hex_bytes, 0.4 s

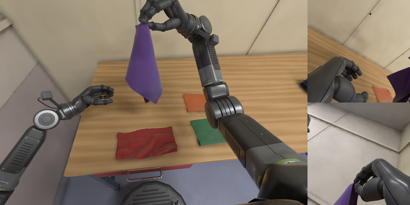R -18 138 388, -86 21 -46, -18 -98 -10, 0, tips 15 46 122, 20 58 125, 4 56 125, -12 52 121, -28 54 109. L -181 404 368, 97 18 14, 14 -1 -99, 41, tips 15 -19 125, 21 -75 126, 4 -74 125, -12 -75 122, -28 -77 110. Base. Head -6 49. Camera 1388, 0 77 63, 100 0 0

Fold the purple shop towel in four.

800800800800800800FFF800800800800800800800800800800800800800800800800800800800800800944800800800800800800800800800800800800800800800800800800800800
